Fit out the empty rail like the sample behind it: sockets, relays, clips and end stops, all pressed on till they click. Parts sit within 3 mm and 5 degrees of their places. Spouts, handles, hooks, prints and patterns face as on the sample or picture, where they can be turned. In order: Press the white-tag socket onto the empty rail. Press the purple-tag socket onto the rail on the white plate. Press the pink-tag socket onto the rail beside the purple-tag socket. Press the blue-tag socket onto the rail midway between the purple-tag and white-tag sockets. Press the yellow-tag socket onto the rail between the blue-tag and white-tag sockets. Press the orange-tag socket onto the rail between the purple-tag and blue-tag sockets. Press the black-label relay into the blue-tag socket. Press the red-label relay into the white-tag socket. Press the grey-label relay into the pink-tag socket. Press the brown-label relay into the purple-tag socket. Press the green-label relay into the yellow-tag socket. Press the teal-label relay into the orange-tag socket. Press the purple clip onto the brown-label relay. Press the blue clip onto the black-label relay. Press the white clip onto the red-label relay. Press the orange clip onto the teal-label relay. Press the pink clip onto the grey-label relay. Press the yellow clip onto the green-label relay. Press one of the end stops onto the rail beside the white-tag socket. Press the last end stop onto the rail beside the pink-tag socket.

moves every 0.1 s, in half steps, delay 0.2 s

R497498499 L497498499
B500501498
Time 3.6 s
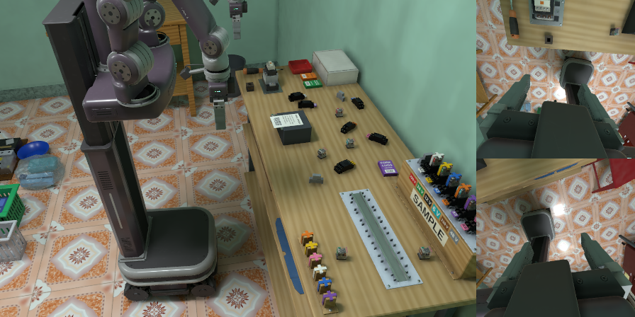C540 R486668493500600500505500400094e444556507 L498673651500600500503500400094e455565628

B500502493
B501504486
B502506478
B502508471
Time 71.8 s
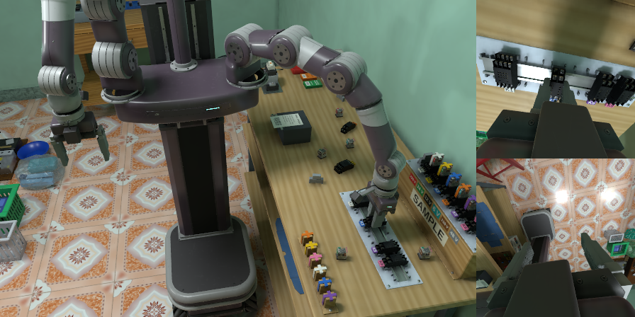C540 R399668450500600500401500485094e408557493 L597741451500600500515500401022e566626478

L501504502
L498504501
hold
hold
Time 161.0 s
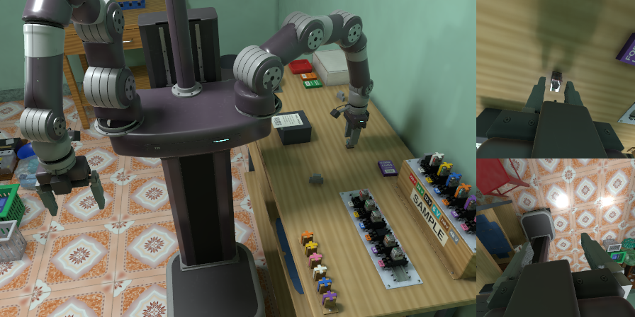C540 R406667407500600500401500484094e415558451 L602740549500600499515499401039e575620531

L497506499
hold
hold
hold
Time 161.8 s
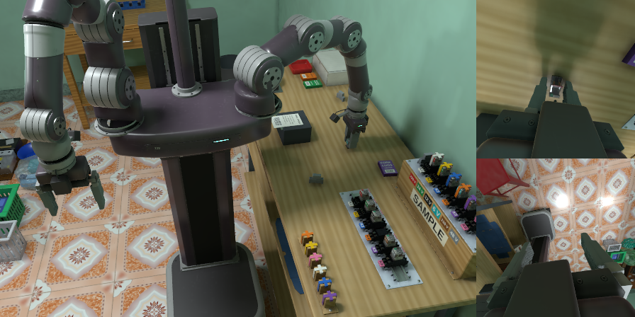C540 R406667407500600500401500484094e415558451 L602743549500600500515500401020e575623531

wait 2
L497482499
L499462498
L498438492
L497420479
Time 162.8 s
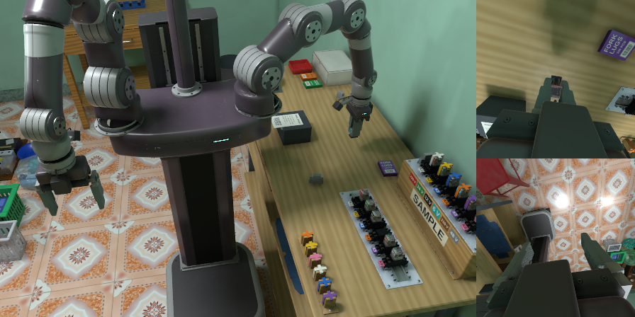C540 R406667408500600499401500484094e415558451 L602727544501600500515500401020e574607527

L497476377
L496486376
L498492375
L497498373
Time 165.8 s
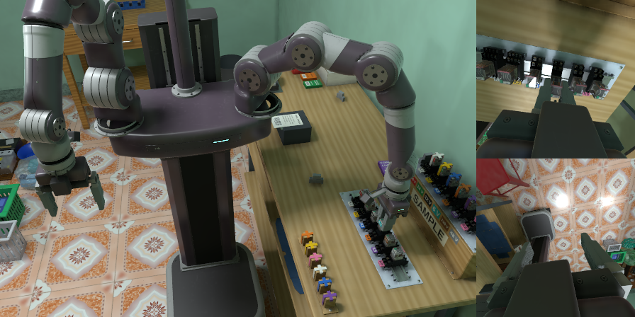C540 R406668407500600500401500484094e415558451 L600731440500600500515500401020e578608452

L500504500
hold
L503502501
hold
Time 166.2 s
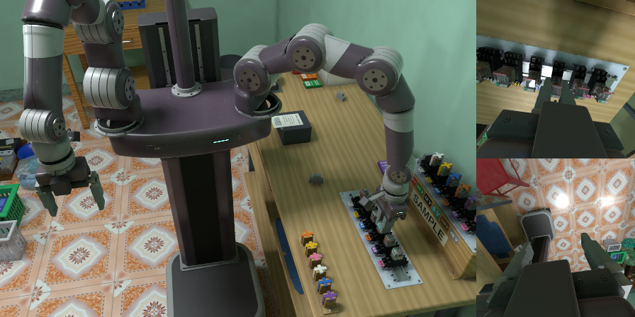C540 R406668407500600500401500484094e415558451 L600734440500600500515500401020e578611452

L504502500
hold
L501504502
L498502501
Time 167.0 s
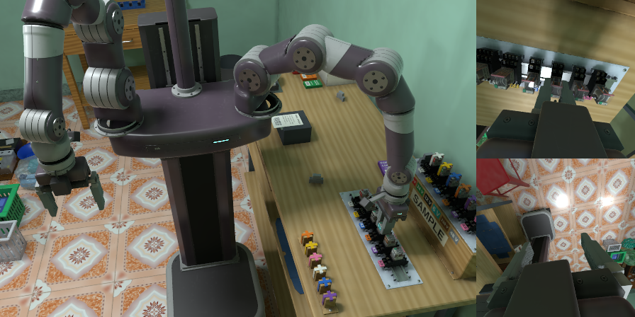C540 R406668407500600500401500484094e415558451 L600735440500600500515500401020e578612452

L499514503
L499520503
L499524503
L499528503
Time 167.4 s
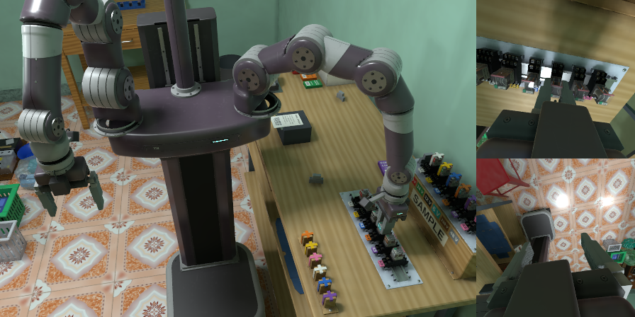C540 R406668407500600500401500484094e415558451 L600735440500600500515500401020e578612452

hold
hold
L499518503
L499508503
L499502503
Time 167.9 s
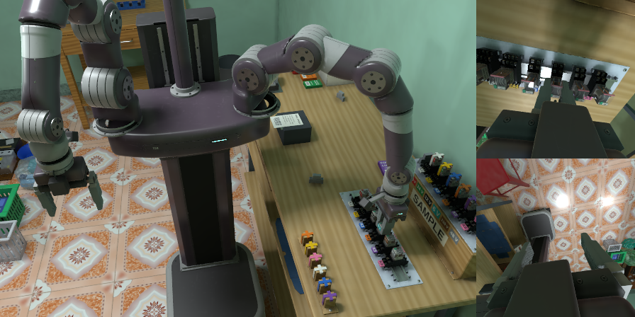C540 R405668407500600500401500484094e415558451 L600735440500600500515500401020e578613452

L499496503
L499494503
hold
hold
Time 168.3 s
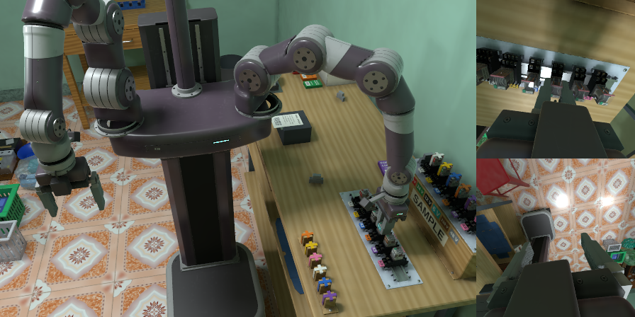C540 R406668407500600500401500484094e415558451 L600735440500600500515500401020e578612452

L499496503500500500510
L499498503
hold
hold
hold
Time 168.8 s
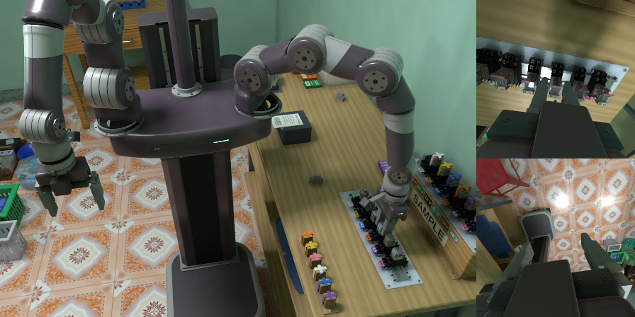C540 R406667407500600500401500484094e415558451 L600735440500600500515500401030e578612452

hold
hold
L498482501
L496462502
L496448500
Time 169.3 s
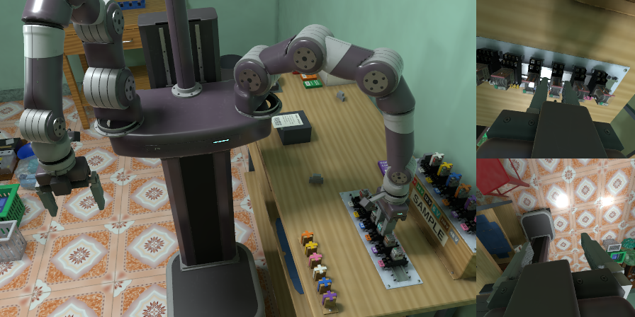C540 R406667407500600500401500484094e415558451 L600735440500600500515500401030e578612452

L491444495500506500500
L475452476500522500500
L454468455500540500522
L434486432500558500500
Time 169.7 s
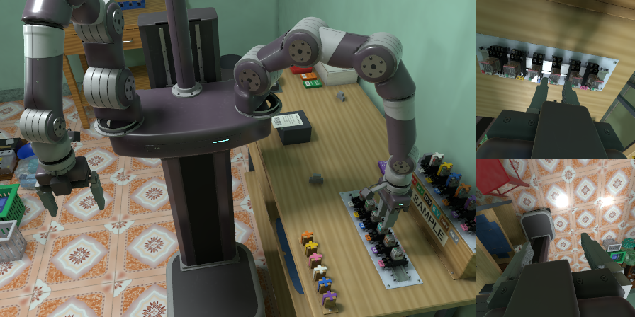C540 R406667407500600500401500484094e415558451 L599724439500600500511500401030e576603453

L421498413500572500500
L414504408500580500500
L413504406500580500500
L413504406500580500500
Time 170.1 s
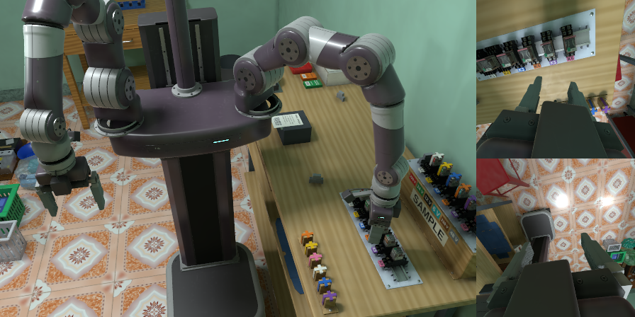C540 R406667407500600500401500484094e415558451 L585722423501600500466500406052e567599442

L412504409499582503500
L413506411499580503500
L419506412498576501500
L431510424498564501500
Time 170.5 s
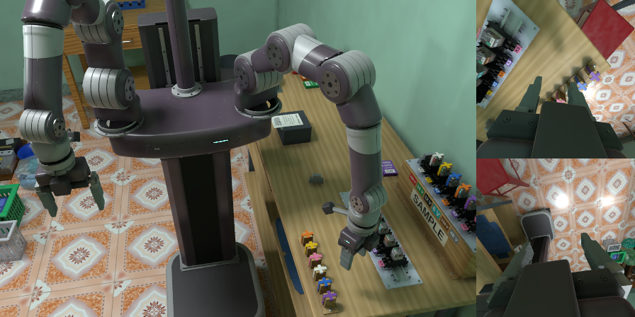C540 R406668407500600500401500484094e415558451 L569723406501600501423501436052e553600428

L445516440498552501500
L465522463498532501500
L483526484498516501500
L496518495
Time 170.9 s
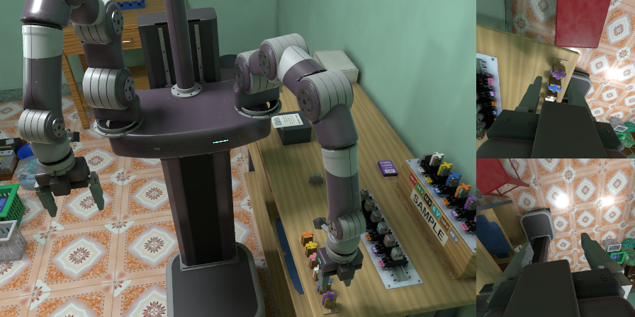C540 R406668407500600500401500484094e415558451 L553726389501600500402501482052e541605419

hold
hold
hold
hold
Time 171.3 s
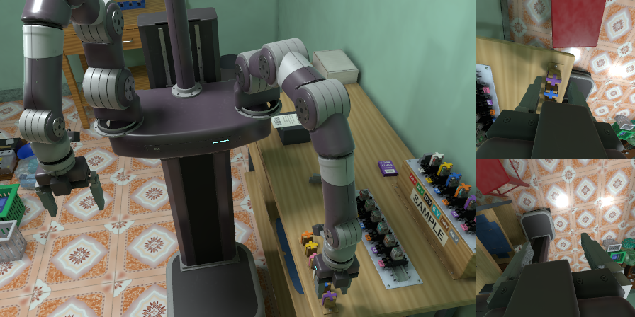C540 R406668407500600500401500484094e415558451 L552729387501600500401501486052e540609417

hold
hold
L501500502
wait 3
L502504504
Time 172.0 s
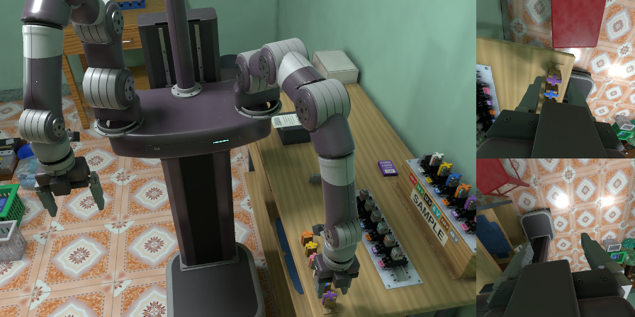C540 R406668407500600500401500484094e415558451 L552730387501600500401500486052e540609417

L503512505501500502500
L502520508
L501524506
L502526504
L501528502
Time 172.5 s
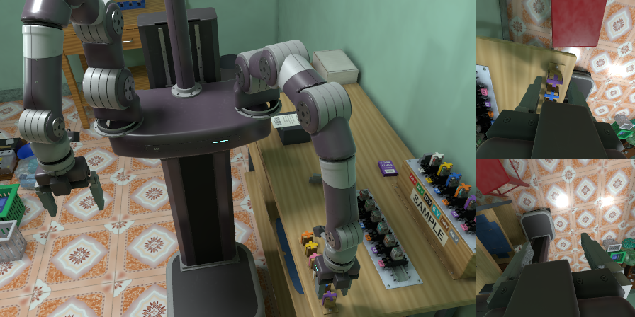C540 R406668407500600500401500484094e415558451 L552731388500600500401500486052e541612417

L501522502
L499514503
L499508503
L499504503
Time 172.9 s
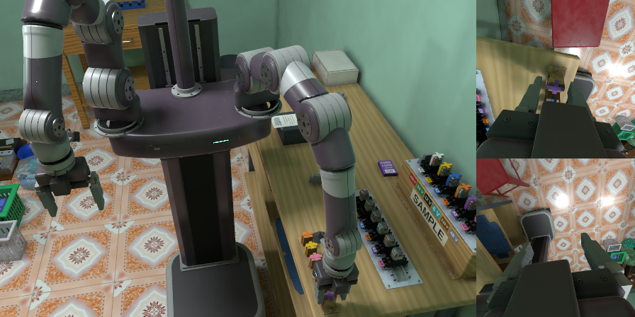C540 R406668407500600500401500484094e415558451 L553738389500600500401500486052e542617416

hold
hold
L498498501500500500460
L498498501500500500460
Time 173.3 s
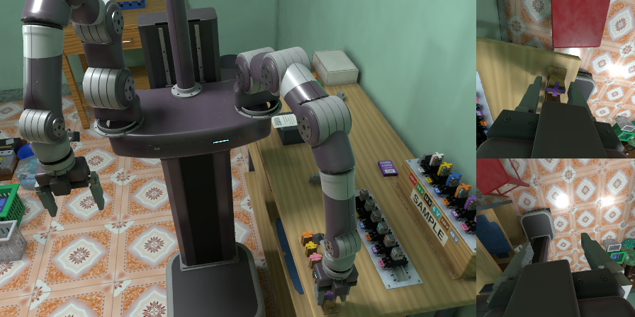C540 R406668407500600500401500484094e415558451 L553740389500600500401500486052e542618416

L500498500500500500460
L501498502500500500490
L499498503500500500490
L499498503500500500490
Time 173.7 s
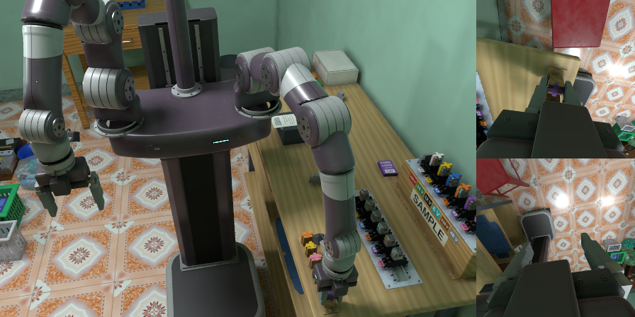C540 R406668407500600500401500484094e415558451 L553740389500600500401500486033e542618416

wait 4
L499482503
L499464503
L499442503
L499426503
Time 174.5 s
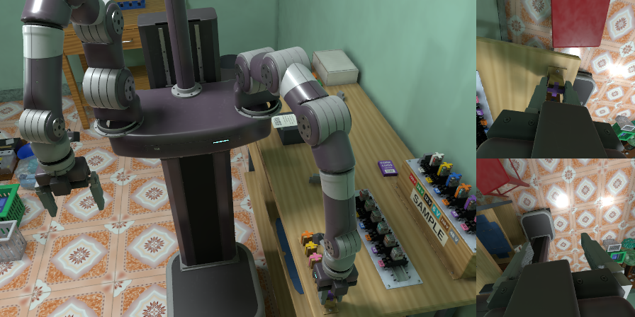C540 R406668407500600500401500484094e415558451 L553738389500600500401500486033e542617416

L506428508
L517442516
L542460538
L568472559
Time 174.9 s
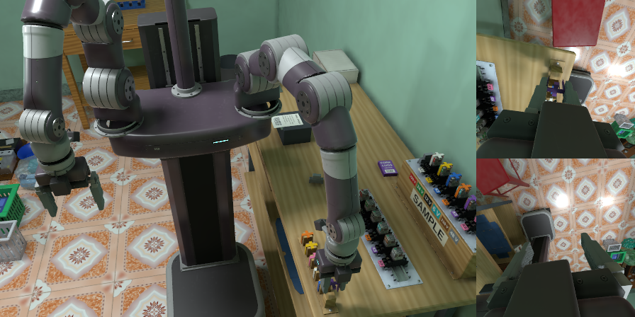C540 R406668407500600500401500484094e415558451 L553725389500600500401500486033e541605419

L585482572
L594488577
L596492581
L596492581
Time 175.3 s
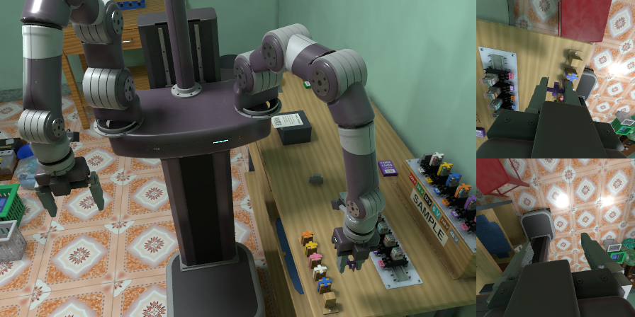C540 R406668407500600500401500484094e415558451 L566718400499600500401499486033e550598427

L594492582
L593494580
L583500572
L568506559
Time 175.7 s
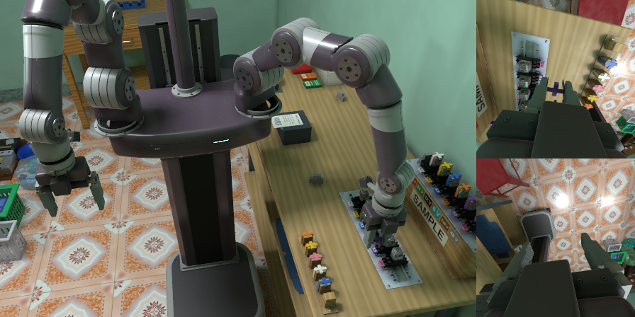C540 R406668407500600500401500484094e415558451 L587716416499600500401499486033e563597439

L542516538
L519524517
L507516506
L501504502
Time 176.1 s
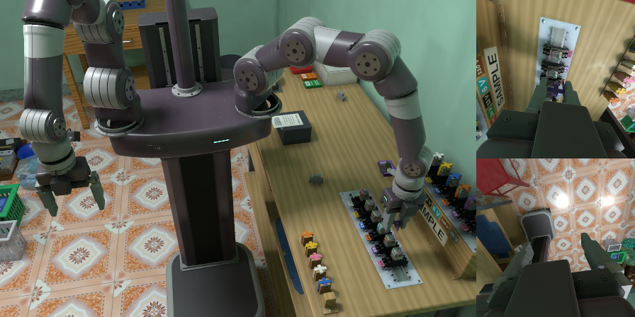C540 R406667407500600500401500484094e415558451 L601718428499600500401499486033e572600447

hold
hold
hold
hold
hold
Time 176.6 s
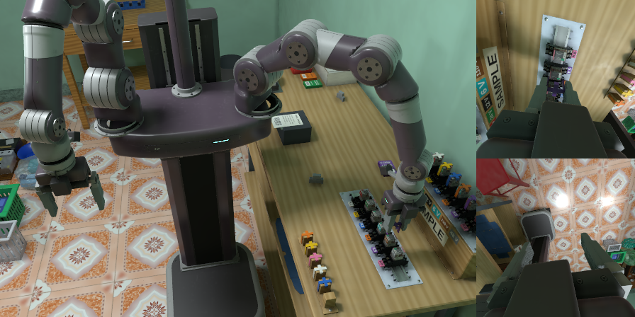C540 R406668407500600500401500484094e415558451 L602721429500600500401500486033e573602447

L496498502
hold
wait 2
L498508501500498500500
L499516503
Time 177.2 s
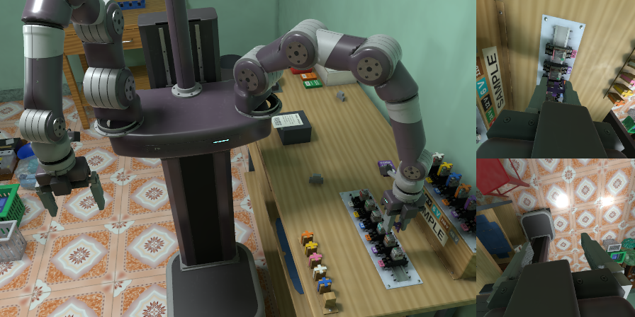C540 R406668407500600500401500484094e415558451 L602721429500600500401500486033e573602447

L499520503
L499520503
L498522501
L498524501
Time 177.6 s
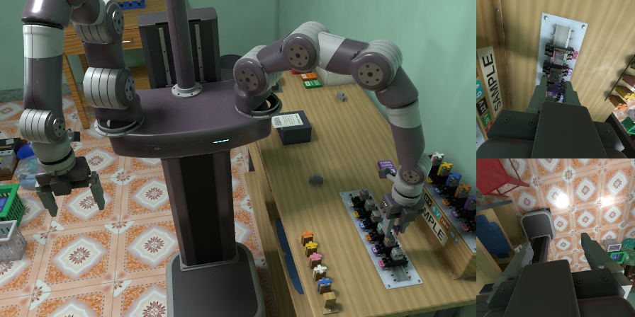C540 R406668407500600500401500484094e415558451 L602725429499600501401499485033e574605447

L498526501
L500524500
L500516500
L499510498
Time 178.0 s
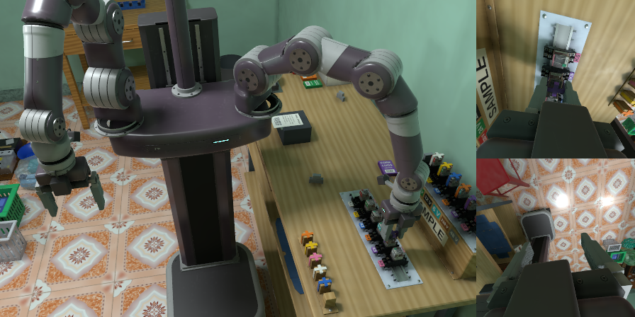C540 R406668407500600500401500484094e415558451 L602730429499600501401500485033e575610446

L499504498
L498504501
hold
hold
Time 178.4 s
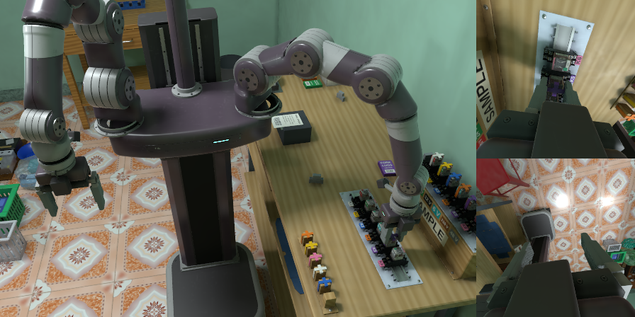C540 R406667407500600500401500484094e415558451 L602732428500600501401500485033e575612446

hold
L498504501
L498508501
L498514501
L498520501
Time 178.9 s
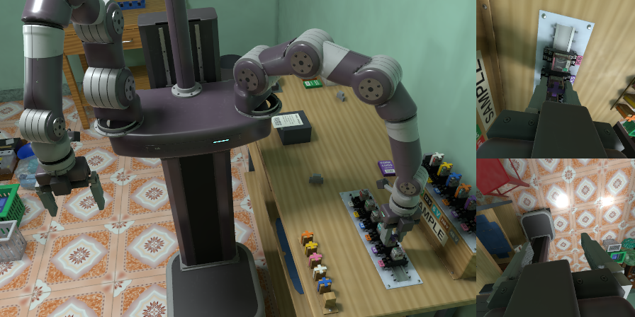C540 R406667407500600500401500484094e415558451 L602733428500600501401500485033e575613446

L498524501
L498528501
hold
hold
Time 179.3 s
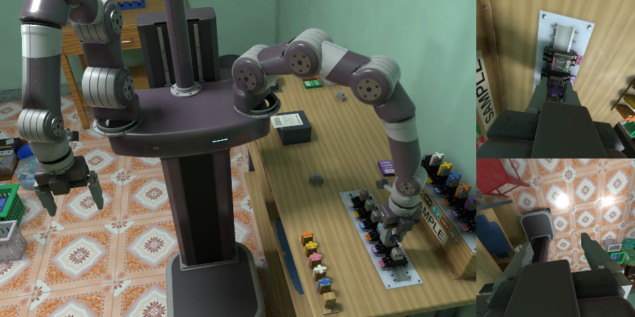C540 R405668407500600499401500484094e415558451 L602733428500600500401500485033e576614446

L498516501
L498508501
L498500501
L498496501
